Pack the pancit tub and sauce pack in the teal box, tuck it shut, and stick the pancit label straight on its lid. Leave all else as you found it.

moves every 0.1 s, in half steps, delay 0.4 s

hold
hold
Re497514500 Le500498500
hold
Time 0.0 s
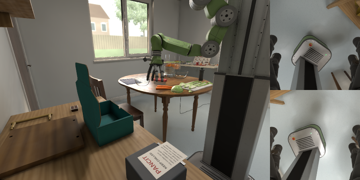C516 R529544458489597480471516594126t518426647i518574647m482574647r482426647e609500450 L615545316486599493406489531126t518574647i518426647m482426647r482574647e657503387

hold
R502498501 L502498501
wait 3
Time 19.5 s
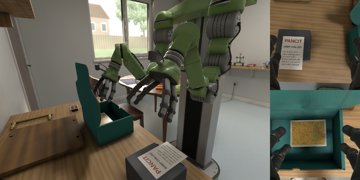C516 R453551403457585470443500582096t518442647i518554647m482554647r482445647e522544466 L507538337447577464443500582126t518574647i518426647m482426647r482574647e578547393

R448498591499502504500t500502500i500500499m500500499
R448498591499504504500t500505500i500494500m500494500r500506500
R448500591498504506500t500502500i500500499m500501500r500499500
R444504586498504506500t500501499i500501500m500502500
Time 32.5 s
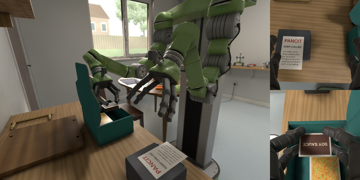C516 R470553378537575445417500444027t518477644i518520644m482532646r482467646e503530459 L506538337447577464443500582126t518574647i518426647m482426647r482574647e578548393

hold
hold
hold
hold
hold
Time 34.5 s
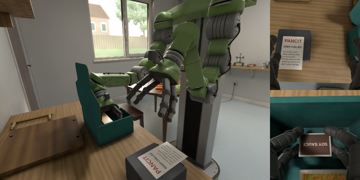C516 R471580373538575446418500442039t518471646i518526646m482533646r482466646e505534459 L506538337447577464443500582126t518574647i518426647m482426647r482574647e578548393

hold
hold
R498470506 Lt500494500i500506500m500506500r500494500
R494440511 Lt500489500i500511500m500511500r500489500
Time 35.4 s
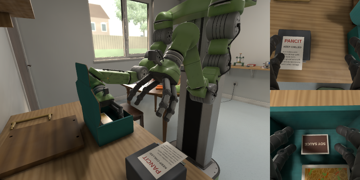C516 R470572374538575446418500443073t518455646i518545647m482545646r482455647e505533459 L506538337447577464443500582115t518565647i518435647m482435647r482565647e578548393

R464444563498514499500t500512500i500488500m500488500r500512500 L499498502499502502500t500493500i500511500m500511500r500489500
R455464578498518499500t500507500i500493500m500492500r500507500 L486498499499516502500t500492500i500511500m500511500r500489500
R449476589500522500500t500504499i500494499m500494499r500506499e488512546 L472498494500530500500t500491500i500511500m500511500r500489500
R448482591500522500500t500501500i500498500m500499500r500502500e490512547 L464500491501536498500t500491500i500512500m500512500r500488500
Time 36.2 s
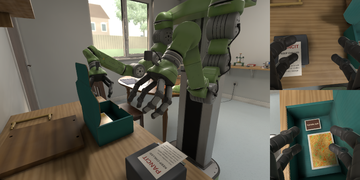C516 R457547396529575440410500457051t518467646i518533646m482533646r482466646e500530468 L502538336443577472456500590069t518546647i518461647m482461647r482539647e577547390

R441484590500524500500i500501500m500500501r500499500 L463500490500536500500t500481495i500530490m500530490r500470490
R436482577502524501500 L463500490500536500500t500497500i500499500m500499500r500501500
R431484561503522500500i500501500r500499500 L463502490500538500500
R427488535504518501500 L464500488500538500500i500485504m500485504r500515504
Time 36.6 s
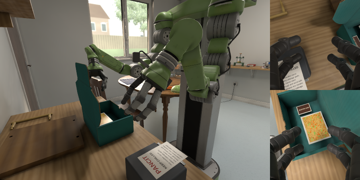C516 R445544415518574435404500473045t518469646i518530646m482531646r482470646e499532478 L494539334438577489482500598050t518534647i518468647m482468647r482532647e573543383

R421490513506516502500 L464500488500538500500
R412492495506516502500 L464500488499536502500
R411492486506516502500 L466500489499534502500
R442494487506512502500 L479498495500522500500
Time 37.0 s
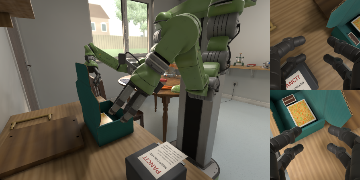C516 R430541429508575434401501489045t518470646i518531646m482531647r482469646e494529485 L485539332437578506509500600041t518529646i518473646m482473646r482527646e567537375

hold
hold
R506496502499500502500
hold
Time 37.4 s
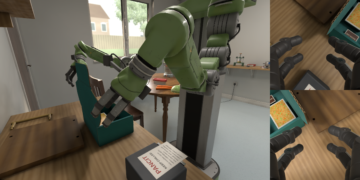C516 R412539428501578437400501499045t518470646i518531646m482531647r482469646e483519484 L478540330441578522534500594045t518530647i518470647m482470647r482530647e561529368

hold
hold
hold
R504496498 L503496502
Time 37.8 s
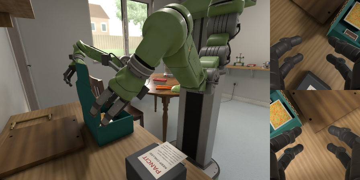C516 R411539428500578437400500501045t518470646i518531646m482531647r482469646e482517483 L478540330441578523536500593045t518530647i518470647m482470647r482530647e560527367

R507496498
R506498499 L503496502
hold
hold
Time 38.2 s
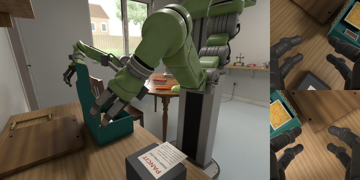C516 R410540428500578437400501501045t518470646i518531646m482531647r482469646e482517483 L477540330441578523535500594045t518530647i518470647m482470647r482530647e560527367

hold
R517498477 L488498523
R532498457 L474498545
R539498447 L466498557
R539498447 L464498556
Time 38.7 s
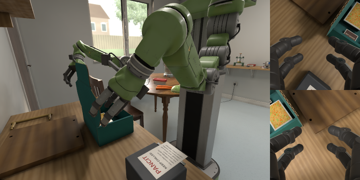C516 R411539428500578437400500501045t518470646i518531646m482531647r482469646e482517483 L478540330441578522535500594045t518530647i518470647m482470647r482530647e560527367

R539498447e516520472 L464498556e487498515
R538498448e507512483 L468498553e482508524
R531498458500502500500e515514479 L474500545499496502500e489506512
R527498467500508500500e507504488 L479498535499492502500e490510520
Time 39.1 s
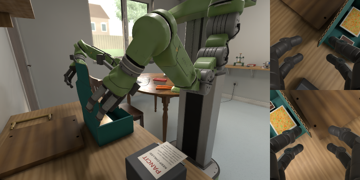C516 R417539419500578437400500501045t518470646i518531646m482531647r482469646e485519480 L472540339441578522535500594045t518530647i518470647m482470647r482530647e558528370

R519496481499520502500e522522491 L492498524500480500500e494504511
R513498492499530502500e515516496 L498496516502470501500e505522526
R513498499500536500500 L504498511499464502500
R512498501500536500500t500501500i500498500m500498499r500502500 L506498509499464502500t500499500
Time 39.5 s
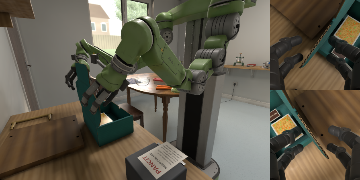C516 R423539409499578438400500502045t518470646i518531646m482531647r482469646e489523474 L465540348441578521534500594045t518530647i518470647m482470647r482530647e554530376

R512500501499532502500t500504499i500494499m500493498r500506499 L506498509500468500500t500495499i500507499m500507499r500493499
R511498498499530502500t500510498i500485497m500484496r500515497 L504500511500470500500t500489497i500515496m500515496r500485496
R514498498500530500500t500516496i500478493m500476493r500522493 L505500514500470500500t500484495i500522493m500523493r500478493
R516498499500532500500t500516495i500480493m500478493r500519493 L505498516500468500500t500485495i500520493m500523492r500480493
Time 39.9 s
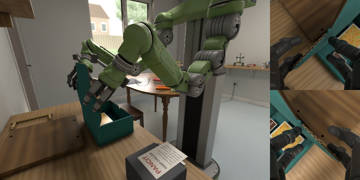C516 R426539407485578439403500524045t518470646i518531646m482531647r482469646e495528473 L464539351437578508513500599045t518530647i518470647m482470647r482530647e555534381

R518498499500532500500t500516495i500484494m500478492r500516494 L505498516500468500500t500486496i500516495m500522493r500484495
R520498497500532500500t500510497i500491498m500483494r500508498 L504498518500468500500i500509498r500491498
R517498497500532500500t500503500i500501502m500492498r500500502 L504496518500468500500t500497500i500499502m500507499r500500502
R517498497500532500500t500502501i500503503m500496500r500498503 L504498518500468500500t500497500i500499502m500504500
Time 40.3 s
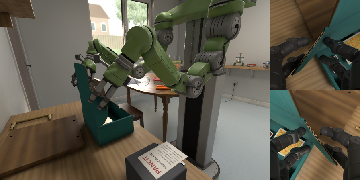C516 R427539407472578444410500544017t518480644i518513642m482518644r482487642e501532473 L465540353437578494491500600015t518518644i518487642m482480644r482513642e557537387

R516498495498534499500t500500501i500505503m500499501r500495503 L503498517500468500500t500499500i500500499m500502500r500500499
R515498493498534499500m500497500r500497502 L501498516500466500500t500506504i500487506m500493504r500513506
R514498491500532500500i500501501m500494498r500499501 L498498516500466500500t500508505i500485507m500493504
R514500491500532500500t500502500i500498500m500492497r500502500 L497500518500468500500t500505503i500489505r500509505
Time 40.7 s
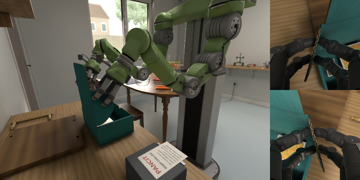C516 R430539407460578452423500564002t518487643i518505640m482511643r482494640e507535471 L465540355440578480468500595002t518512643i518494641m482488643r482505640e557539393

R514500491500532500500t500507498i500491496m500485494r500509496 L497500515500468500500t500499500i500503499m500507498r500497500
R514500491500534500500t500505498i500493497m500488495r500507497 L497502515500466500500t500492497i500517494m500519493r500486495
R514500491500534500500t500506498i500492496m500487494r500508497 L497502515500466500500t501486494i500524489m500528488r500478490
R513498492500530500500t500506497i500491495m500487493r500509495 L498500513500470500500t501487494i500520491m500524489r500481491
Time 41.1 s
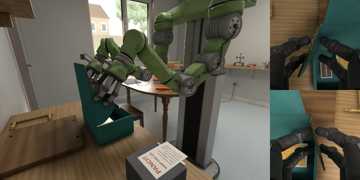C516 R432539406450578462440500580005t518487643i518509643m482513644r482491643e512536469 L466539358447578466446500584018t518516646i518482647m482479648r482516646e556539398

R510498493501518498500 L497496510500482500500t500490495i500516492m500519491r500486493
R508498493t500504498 L497496508t500490496
Ri500490495r500508496 L498496506
Lt500492496i500517492
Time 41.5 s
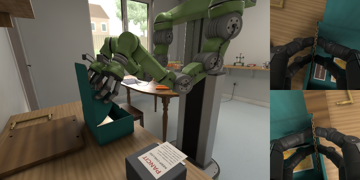C516 R434539405442577475461501592000t518491643i518506642m482509643r482494642e515536465 L465540360456577454428500569000t518508643i518494643m482490644r482504642e553538402

Lt500492496r500486493
hold
hold
R515506503492500511500 L511504513494502511500
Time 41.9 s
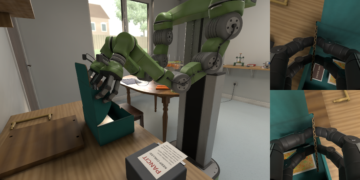C516 R435539404441578479467500594000t518492642i518506642m482509643r482494641e516535463 L465540361459577452424500565000t519507643i518493643m482491644r482504642e551537404

R526510512485500524500 L522510521486502522500
R534514518481498529500 L529514524481502529500i500518491
R531518518481498529500 L529516524480502527500r500485493
R528520516481498529500t501503499r500509496 L525518523480502527500
R527524515483498527500 L522522521480502527500
R527526515483496527500 L521524518480502527500
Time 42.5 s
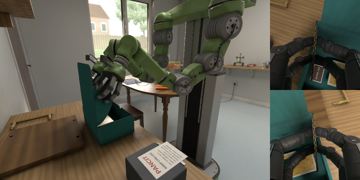C516 R437540405435572475467503595000t518492642i518506642m482508643r482494641e521540467 L466540362454572448424497565000t519507643i518493643m482491644r482505642e556542406

R525528513484494528500 L523526517480506527500
R522530514487490531500 L521528515477510525500
R518530513490486530500 L519528511475514521500
R512530514493482532500 L518528509473518517500i500518490m500517492r500485492
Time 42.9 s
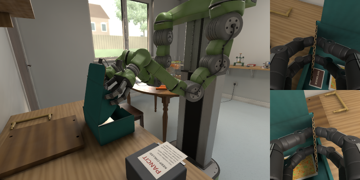C516 R442543409422553466466509593000t518492642i518507642m482508643r482494641e534551479 L472543366441553439425491566000t519507643i518493644m482491644r482504643e573552411

R511530513496482532500i500489494m500488494r500509495 L516528505471522516500
R511532513498480533500 L516528505469522515500
R509530512499482532500 L514526505471518513500t500494497i500514493m500513494r500489494
R506520509500488520500 L508518506481512509500t500498499i500505498m500505498r500496498
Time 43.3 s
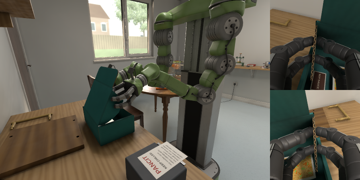C516 R446547412416532457458511590000t518492642i518507642m482508643r482494642e546557493 L476547368430532436430489571000t519507643i518493644m482491644r482504643e590558413

R503512502m500489495 Lt500501500i500500501m500499500r500501500
L499504502t500502500i500499500m500499500
Lt500503500m500499500r500501500
Li500500499m500499499r500502500
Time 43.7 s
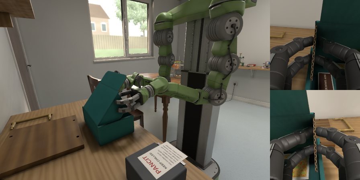C516 R448551415417511445445502584000t519492642i518507642m482508642r482494641e554559502 L480552369419512442441498581000t519507643i518493644m482491644r482505643e605560415

hold
Li500501499
L506498502500502497500t500502500i500499499m500498500r500502500
L531490518498504489500t500507502i500493500m500493501r500509502
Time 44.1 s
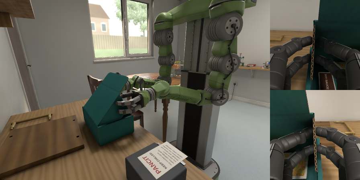C516 R448552415418509443443500582000t519492642i518507642m482508642r482494641e555559503 L480552370418508444443500582004t519509643i518489645m482488645r482506643e606560415

Ri500489495 L558480536500508480500t500509503i500491502m500493502r500511503
L571478542499508477500r500510503
Rr500510495 L567476537498508476500t500504501
L556476529494510471500r500503501
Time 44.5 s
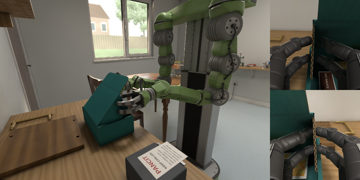C516 R448552415418509443443500582000t519492642i518507641m482508642r482494641e555559503 L481552370418510444444501583008t519511643i518488644m482486644r482509643e607560415

R500504500 L545474520489512464500t500502500
L535472516486514465500m500499500r500501500
L529472511486514465500r500501500
L526472509486512465500
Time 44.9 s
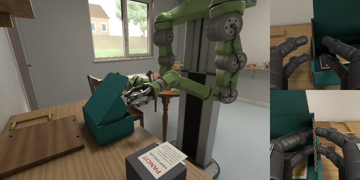C516 R448552415418509443443500582000t519492642i518507642m482508642r482493641e555559503 L494548379417523449450511586024t519520646i518480646m482480646r482519646e618558415

L522470511486512465500t500498500i500502500m500502500r500498500
L515470513487514468500t500496500i500504500m500504500r500495500
Rt499503498 L509468514487516468500
L505466516489516467500t500496500i500504500m500504500r500495500e424492496
